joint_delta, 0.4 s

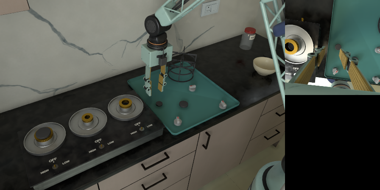R joints -17 25 110 1 45 16, 681 201 981, 0 2 -100, 0 -100 -2, 58. Torso joints 21. Camera -103 714 1737, 66 -37 -65, -50 -87 -1

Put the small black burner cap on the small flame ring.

R521531535485435491500
